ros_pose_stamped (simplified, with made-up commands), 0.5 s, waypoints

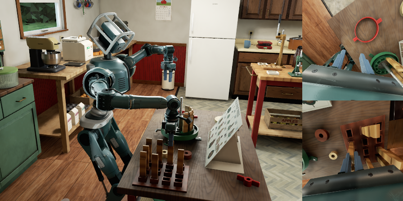R 483 -398 153, 1 0 -100, 3 -100 0, 11. L 360 289 282, 1 0 -100, 74 -68 1, 44. Base. Camera 616 -1592 799, -18 92 -34, 98 20 2
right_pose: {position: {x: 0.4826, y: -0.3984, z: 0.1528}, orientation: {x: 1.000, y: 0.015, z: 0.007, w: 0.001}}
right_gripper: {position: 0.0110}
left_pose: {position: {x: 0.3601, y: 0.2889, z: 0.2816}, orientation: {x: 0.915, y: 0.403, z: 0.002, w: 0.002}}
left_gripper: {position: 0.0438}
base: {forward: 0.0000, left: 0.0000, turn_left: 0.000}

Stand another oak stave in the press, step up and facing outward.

right_pose: {position: {x: 0.4614, y: -0.3745, z: 0.2952}, orientation: {x: 1.000, y: 0.014, z: 0.013, w: -0.002}}
right_gripper: {position: 0.0000}
left_pose: {position: {x: 0.3600, y: 0.2891, z: 0.2816}, orientation: {x: 0.915, y: 0.403, z: 0.002, w: 0.002}}
base: {forward: 0.0000, left: 0.0001, turn_left: 0.000}
